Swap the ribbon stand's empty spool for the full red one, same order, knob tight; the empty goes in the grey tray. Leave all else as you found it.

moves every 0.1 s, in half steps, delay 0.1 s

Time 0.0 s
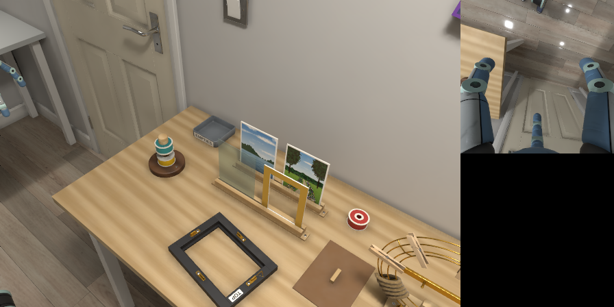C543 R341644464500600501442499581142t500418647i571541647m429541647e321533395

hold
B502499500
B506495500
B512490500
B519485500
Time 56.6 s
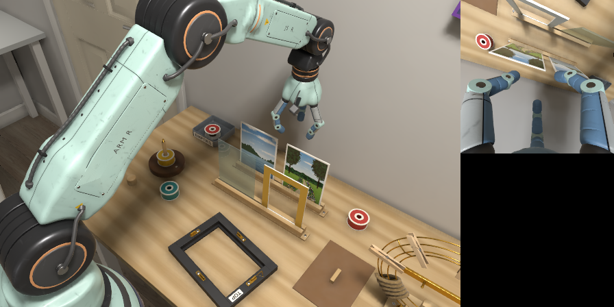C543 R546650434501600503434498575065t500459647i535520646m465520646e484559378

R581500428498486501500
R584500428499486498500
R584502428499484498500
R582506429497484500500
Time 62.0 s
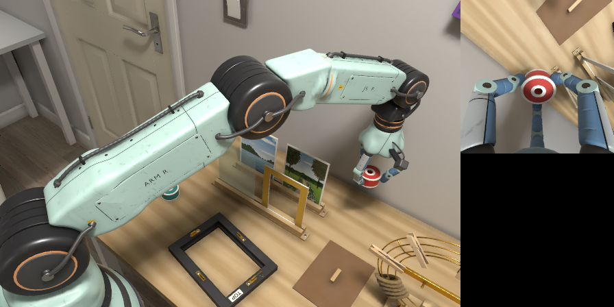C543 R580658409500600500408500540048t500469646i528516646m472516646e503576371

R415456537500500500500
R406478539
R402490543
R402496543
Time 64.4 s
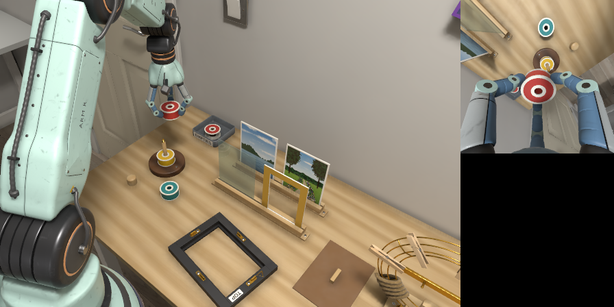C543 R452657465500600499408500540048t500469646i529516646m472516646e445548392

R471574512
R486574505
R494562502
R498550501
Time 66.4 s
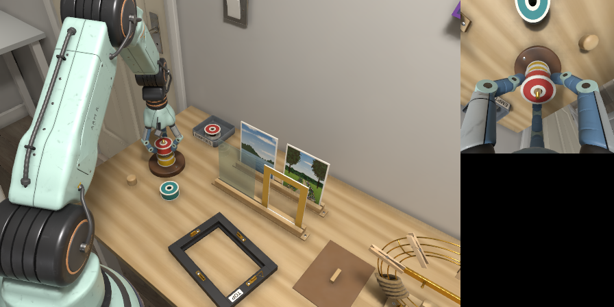C543 R448693467500600500408500540048t500469646i528516646m472516646e445567408

R500518500500500500500t500509497m513495496
R500510500
hold
R500502500
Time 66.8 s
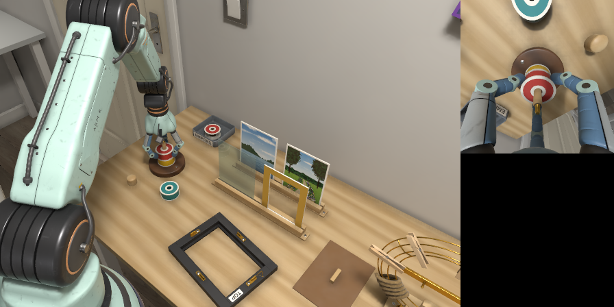C543 R448695467500600500408500540048t500469646i528516646m472516646e445568409

hold
R500500500
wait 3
R500502500500502500500t500508497i489493496m511495497
R500502500500504500500t500503499i495497499m505498499
R500500500500504500500t500499500i501500500m499500500
Rt500497500i502502500m498501500
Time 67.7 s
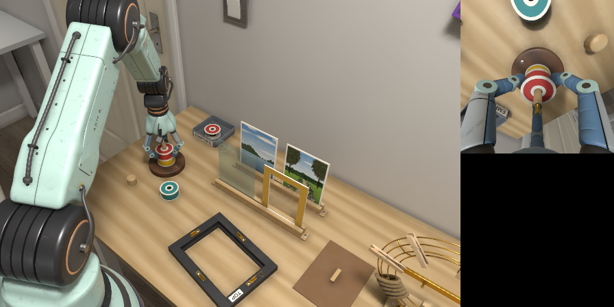C543 R448695467500600500409500542049t500469646i529516646m472516646e445568409

R500498500t500496500i504503500m496502500
R500494500t500490500i507505500m492505500
R500480500t500492500i506503500m494504500
R500466500
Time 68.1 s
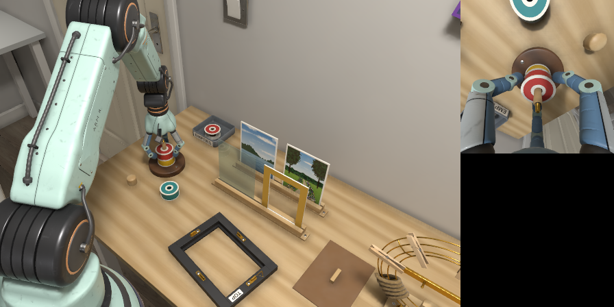C543 R448694467500600500409500542062t500461646i534520646m466519646e445567408

R500450500500494500500
R500436500500486500500
R501436494500480500500
R501444489500478500500
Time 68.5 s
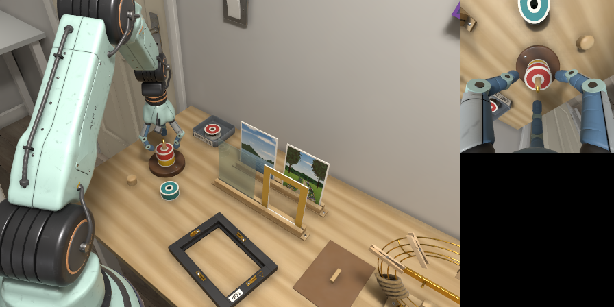C543 R448681466500600501406500534068t500458646i536521646m464521646e445559402

R505466471498478501500
R509484450498476501500i500500501
R516498432500472500500
R518508421499466498500
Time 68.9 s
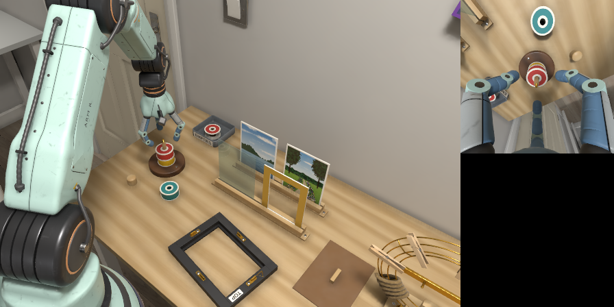C543 R450676458500600501402500518068t500458646i537521646m464521646e446552395

R516528422499464498500
R513548432498466501500
R510560447498468501500
R507564460500470500500
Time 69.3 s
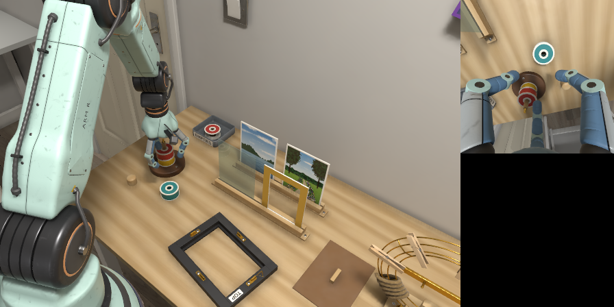C543 R453684442500600500400500492068t500458646i537521647m464521646e449551393

R504554472500476500500
R503544480500482500500
R503530488500488500500
R502520493499492498500
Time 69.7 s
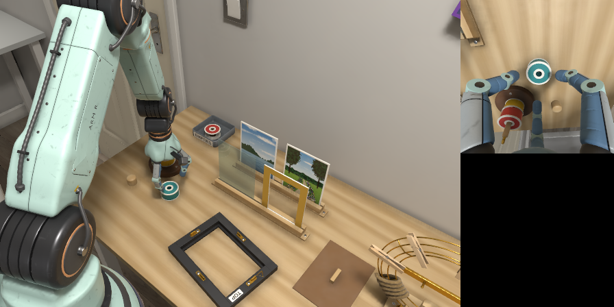C543 R454695436500600500403500475068t500458646i537521647m464521646e451555397

hold
R500502500500498500500
hold
hold
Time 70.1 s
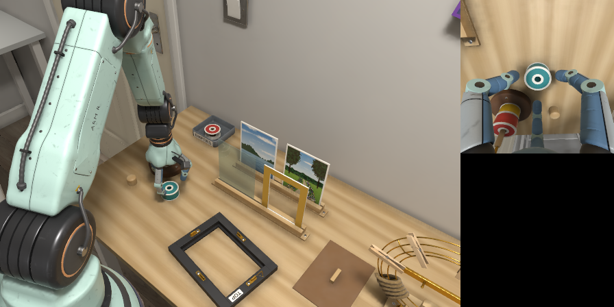C543 R454697436500600500404500471068t500458646i537521647m464521646e451556398

R499514498
R499528498
R500536500
R500536500
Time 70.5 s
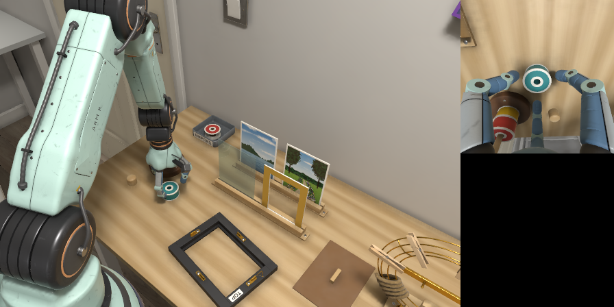C543 R454701436500600500404500472068t500458646i537521647m464521646e452560401

R499528498
R499518498
R500508500
hold
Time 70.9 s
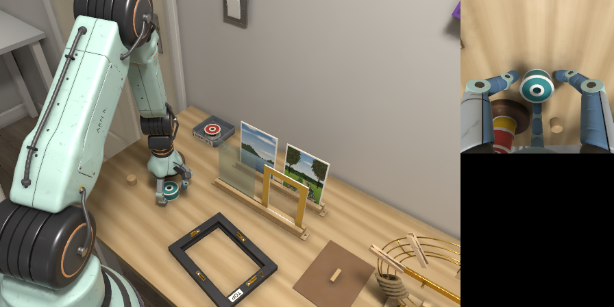C543 R454706436500600500404500472068t500458646i537521647m464521646e452563403

hold
R500500500t500505501i494497500m505497501
Rt500511501i489494500m510494501
Rt500512500i489494499m510494500
Ri493496500
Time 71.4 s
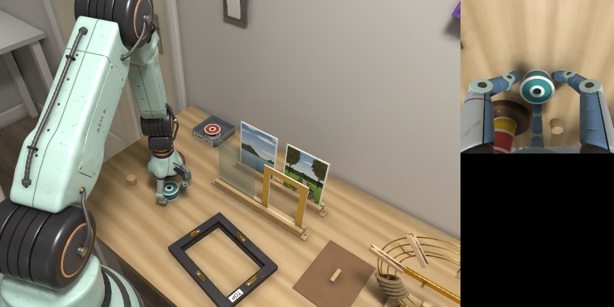C543 R454706436500600500404500472053t500465647i530517647m470517647e452563403

Rt500504498i495497498m505497498
Rt500508497i489493496m511494496
R500498500t500511496i485491494m515492494
R500484500
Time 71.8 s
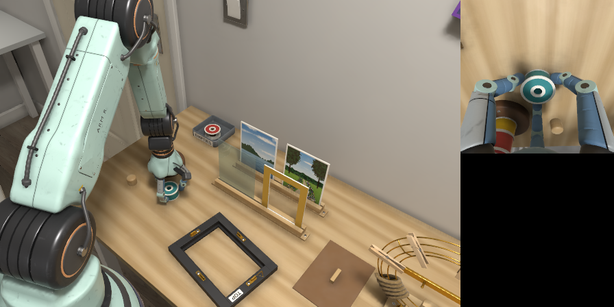C543 R454706436500600500404500472048t500468646i528516647m472516646e452563403

R500468500500498500500
R500448500500490500500
R500430500500480500500
R499416506500470500500
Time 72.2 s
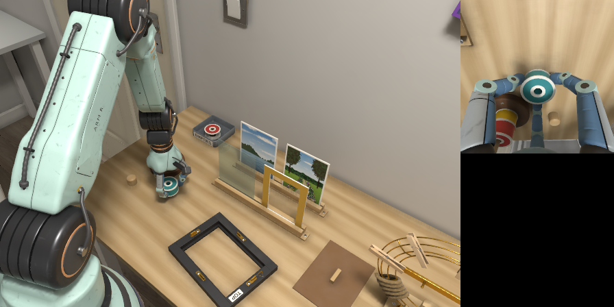C543 R454697436500600500406500466048t500468646i528516647m472516646e451555397

R497412512500466500500
R494418532498466501500
R492432552498466501500
R486458571500466500500
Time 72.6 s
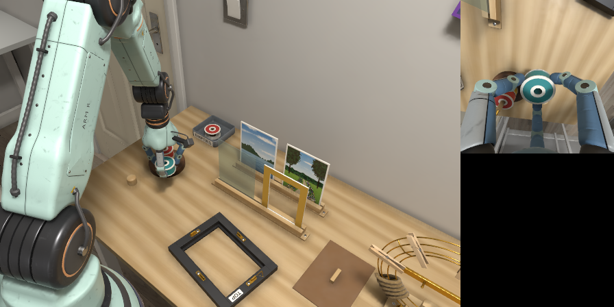C543 R453677442500600500419500441048t500468646i528516647m472516646e447547389

R483478583500466500500
R482492582500468500500
R486500577500472500500
R488508560500478500500
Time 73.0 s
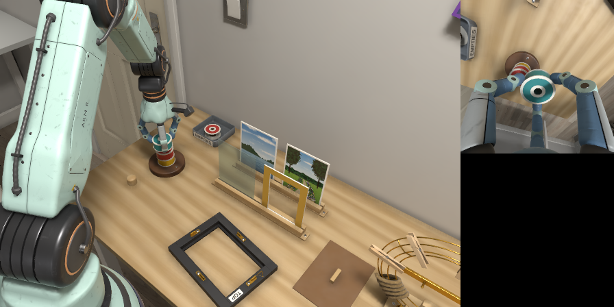C543 R450674458500600500434500425048t500468646i528516647m472516646e445553397

R491512545500482500500
R495514526502488499500
R499514511503492500500
R500508503
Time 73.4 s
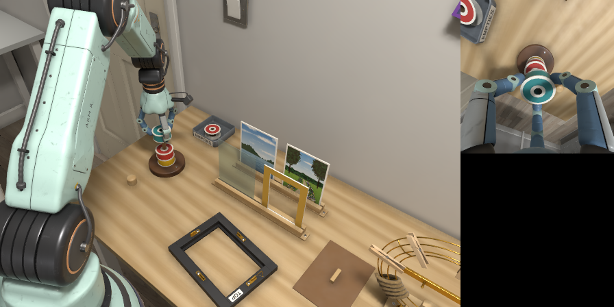C543 R448677467500600500444500417048t500468646i528516647m472516646e444558401

R500504500
hold
hold
R500506500
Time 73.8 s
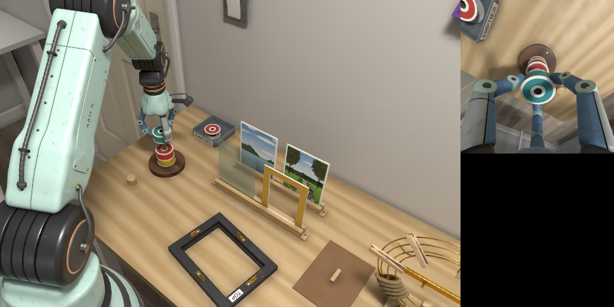C543 R448678467500600500445500417048t500468646i528516647m472516646e444558401

R500514503
R500516503
R500516500
R500518500
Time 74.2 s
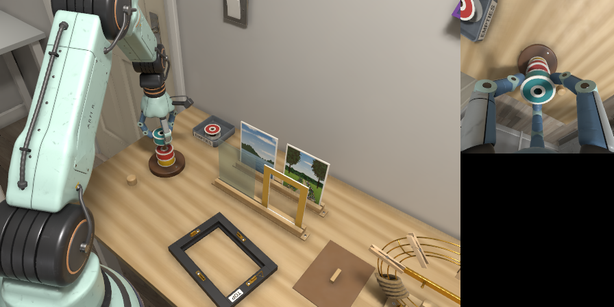C543 R448681467500600500445500417048t500468646i528516647m472516646e444560403

R500520500
R500524500
R500528500
R500526500
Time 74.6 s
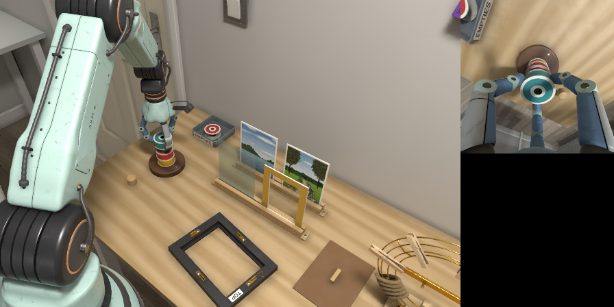C543 R448686467500600500445500417048t500468646i528516647m472516646e445563405

R500518500i485492494m513494496
R500508500
hold
hold
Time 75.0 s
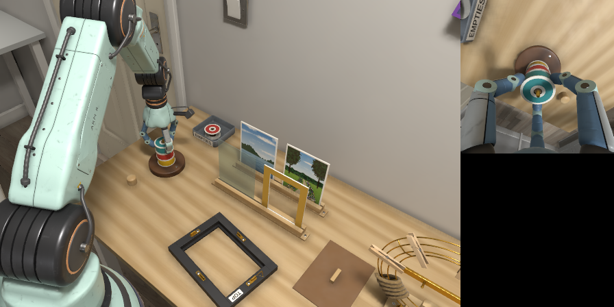C543 R448689467500600500445500417048t500468646i527516646m472516646e445564406

R500500500499502498500t500508498i489494496m510495497
R500500500499506498500t500503499i496498499m504498499
Rt500499500i501500500m499501500
R500498500t500497500i502501500m497502500
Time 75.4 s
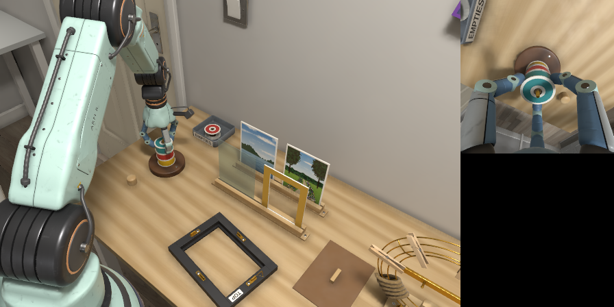C543 R448689467501600500442500418049t500468646i528516646m472516646e445564406

R500496500t500495500i504502500m496502500
R500492500t500491500i508505500m492504500
R500480500t500493500i507504500m494503500
R500468500i504502500
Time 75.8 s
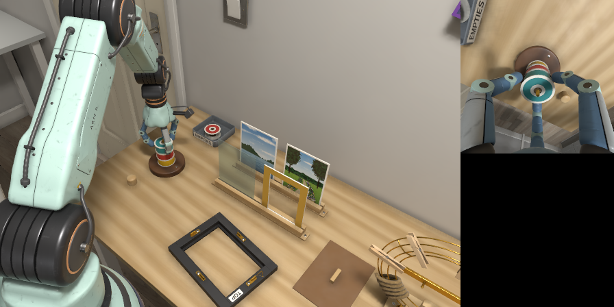C543 R448688467501600500442500418063t500460646i534520647m466519646e445563405

R499454498498494501500m499501500
R494448495498488501500
R481460485500486500500
R466476473500486500500
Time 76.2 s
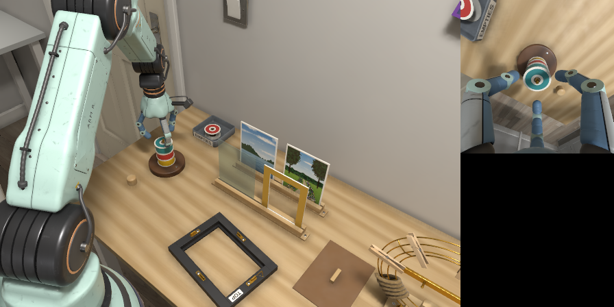C543 R447678466500600500447500415067t500458646i536521647m464521646e443557401

R448492459500484500500
R437506450500482500500
R435528449498480501500
R441548452498478501500
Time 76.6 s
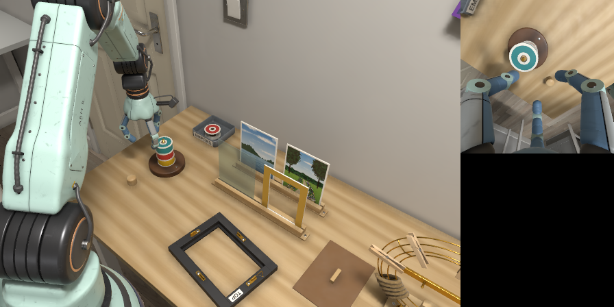C543 R433679455500600500461500408067t500458646i536521647m464521646e438552397

R454560463500478500500
R466562473500482500500
R478556481498486501500
R485546487500488503500
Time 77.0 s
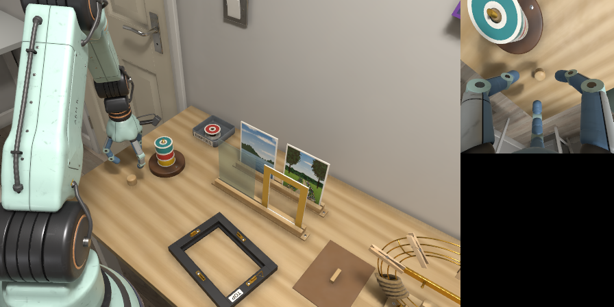C543 R425690449501600500473500404067t500458646i536521647m464521646e434557402

R491532492501492502500
R494520495500496500500
R496510498500498500500
hold
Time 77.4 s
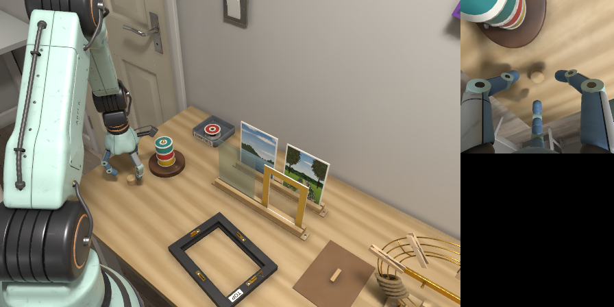C543 R423697447500600499478500402067t500458646i536521647m464521646e433559404

hold
R503514500t500506500i495497500m505497500
R503528500t500512500i490494500m510494500
R503534500t500503500i496498500m504498500
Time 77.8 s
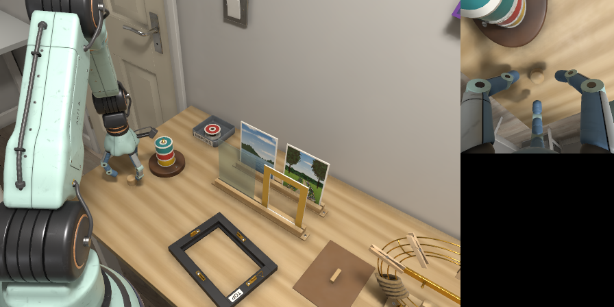C543 R424699447500600500478500402062t500461646i534519647m466519646e433562406

R500536500t500512497i484491495m516491495
R500528500t500502499i497499499m503499499
R500520500t500513497i485492495m514492495
Rt500499502i503502503m497502503
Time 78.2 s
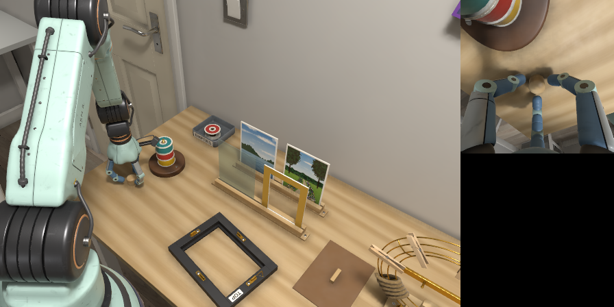C543 R424706448500600500478500402039t500471645i523513644m477513644e433566409

Rt500505499i493496498m507496498
Rt500495502i507504503m494503503
hold
Rt500501501i500500502m500500502
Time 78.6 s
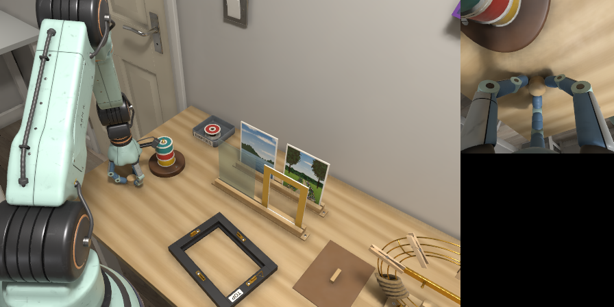C543 R424706448500600500478500402035t500473646i521513645m479512645e433566409

Ri497498501m503499501
Rt500504500m504498500
Rt500504500i496497500m504498500
Rt500504501i495497500m504497500
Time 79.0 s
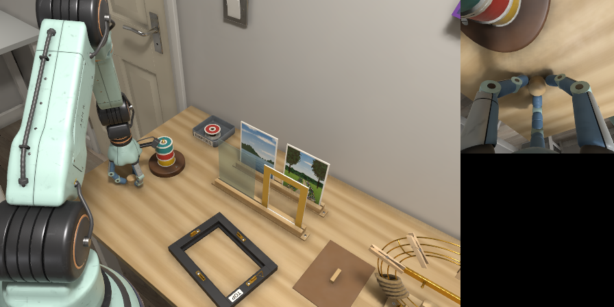C543 R424706448500600500478500402031t500476646i520512647m480512646e433566409

Rt500504500m504497500
Rt500505500m502499500
Rt500505498i493496497m506497497
Rt500512494i483490490m516491491
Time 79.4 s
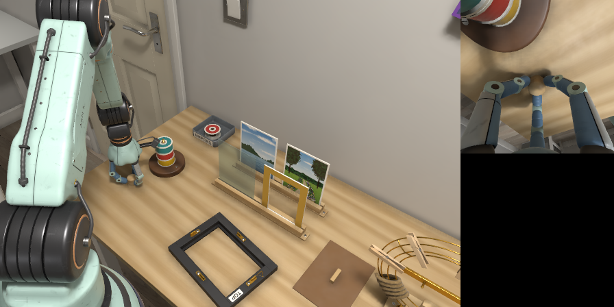C543 R424706448500600500478500402026t500479647i518510647m482511647e433566409

Rt500519490i474485483m525485484
R500498500t500520489i474485482m526485483
R500486500
R500470500i475485483
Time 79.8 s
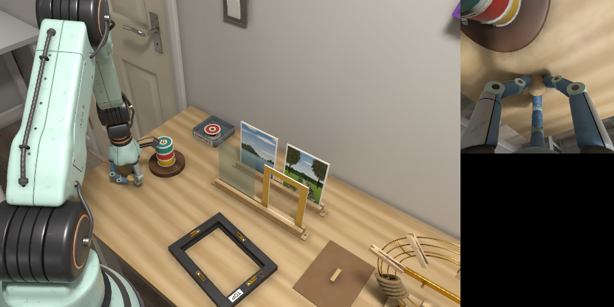C543 R424706448500600500478500402023t500480646i516510646m483510646e433565409

R500448500
R500432500t500519490
R504416502500502500500
R510408507
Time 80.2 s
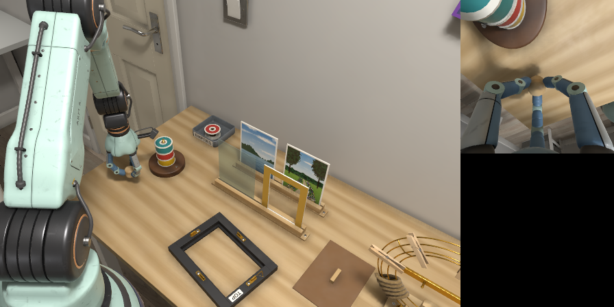C543 R424691448500600500478500403023t500480646i516510646m483510646e433555401

R525414519
R540434532500502500500
R557458547
R567478554
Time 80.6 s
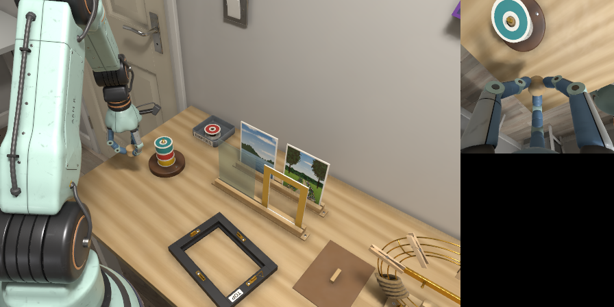C543 R431676453500600501477501403023t500480646i516510646m483510646e438550395

R565494551
R557500547499502498500
R545508539
R534516527
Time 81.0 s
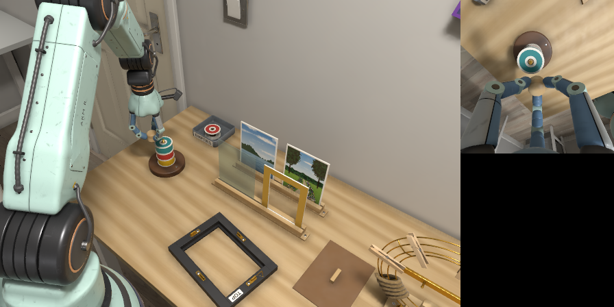C543 R444675464500600500476500403023t500480646i516510646m483510646e443556399

R519516515
R508514507
R503510500
hold
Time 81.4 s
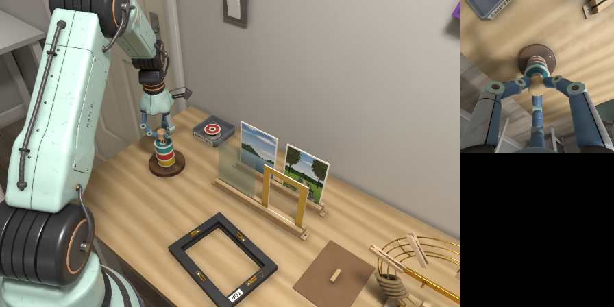C543 R448678467500600500476500403023t500480646i516510646m483510646e444558402

hold
hold
hold
R497504500501500502500
R497506500
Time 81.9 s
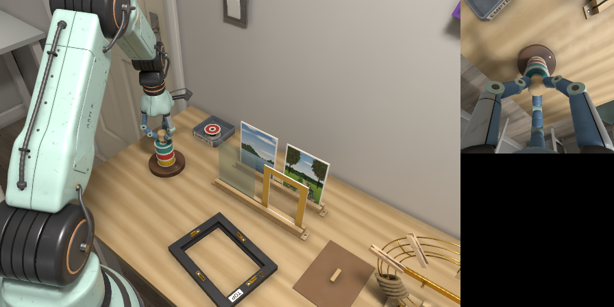C543 R448678467500600500476500403023t500480646i516510646m483510646e444558402

R500506500
R500506500
R500506500
R500508500
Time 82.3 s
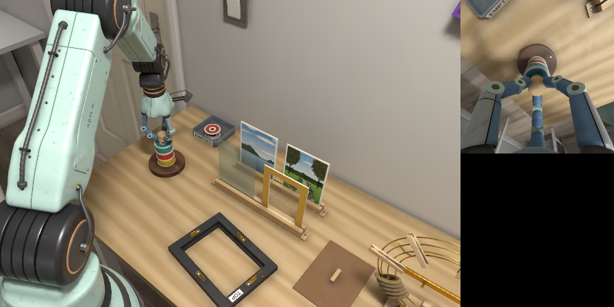C543 R448680467500600500476500403023t500480646i516510646m483510646e444559402

R500508500
R500506500
R500506500
hold
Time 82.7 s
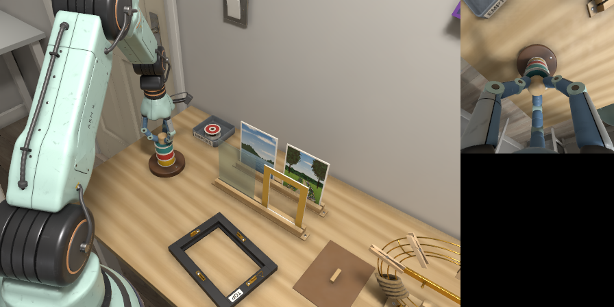C543 R448681467500600500476500403023t500480646i516510646m483510646e445560403

hold
R500504500500508500500
R500504500500524500500
R500502500500542500500
R500502500500560500500
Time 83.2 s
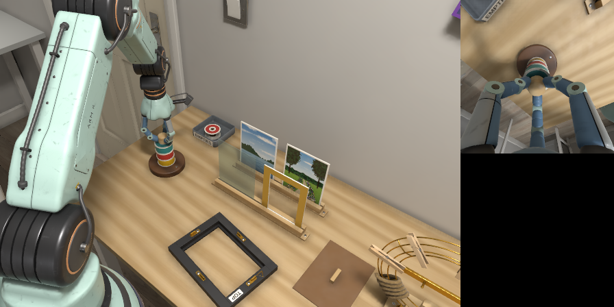C543 R448681467500600500464500407023t500480646i516509646m483510646e444560403

R500502500500578500500
R500502500500592500500
R500502500500600500500
R500502500500602500500
